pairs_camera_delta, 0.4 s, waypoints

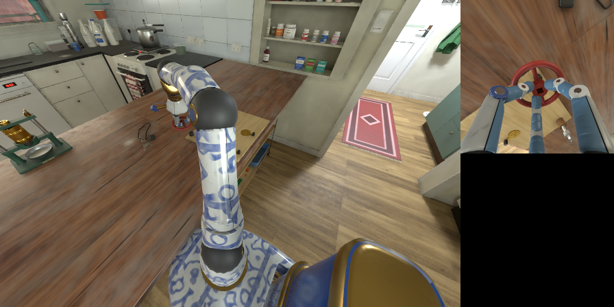R -228 -150 739, -11 47 87, 10 -87 48, 20, tips 0 -15 146, 19 11 146, -16 8 147. Base. Head -58 46. Camera 556, 0 -70 -72

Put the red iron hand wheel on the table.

position x=-124 y=+62 z=-56 rotation rx=+3.7 ry=-14.0 rz=-12.1 grip=-14 thumb thumb_x=+0 thumb_y=+15 thumb_z=-8 index index_x=-23 index_y=-13 index_z=-13 middle middle_x=+22 middle_y=-7 middle_z=-12 | base forward=+0 left=+0 turn_left=+0.0
